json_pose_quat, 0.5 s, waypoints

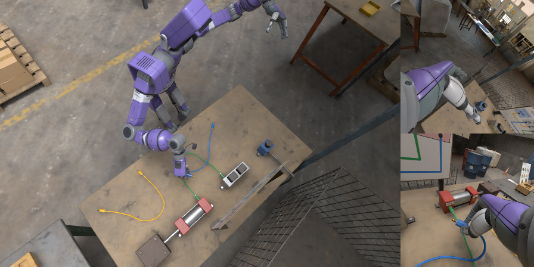R 465 -444 140, 29 12 -95, 40 -92 1, 3, tips 18 34 125, 16 58 126, 6 46 62, -10 43 56. L 466 351 514, 43 -78 -45, -73 -60 33, 96, tips 15 12 123, 21 -106 124, 4 -106 125, -13 -107 122. Base. Camera 628 -703 1404, -17 36 -92, 83 56 6
{"right": {"position": [0.465, -0.444, 0.140], "rotation": [0.028, -0.967, -0.201, -0.154], "gripper": 0.003, "thumb": [0.018, 0.034, 0.125], "index": [0.016, 0.058, 0.126], "middle": [0.006, 0.046, 0.062], "ring": [-0.010, 0.043, 0.056]}, "left": {"position": [0.466, 0.351, 0.514], "rotation": [0.345, 0.802, -0.288, 0.393], "gripper": 0.096, "thumb": [0.015, 0.012, 0.123], "index": [0.021, -0.106, 0.124], "middle": [0.004, -0.106, 0.125], "ring": [-0.013, -0.107, 0.122]}, "base": [0.000, 0.000, 0.000]}

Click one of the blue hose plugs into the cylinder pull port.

{"right": {"position": [0.463, -0.566, 0.100], "rotation": [-0.006, -0.981, 0.010, -0.196], "gripper": 0.000, "thumb": [0.020, 0.069, 0.108], "index": [0.023, 0.023, 0.107], "middle": [0.006, 0.045, 0.062]}, "left": {"rotation": [0.345, 0.803, -0.287, 0.392]}, "base": [0.000, 0.001, 0.001]}
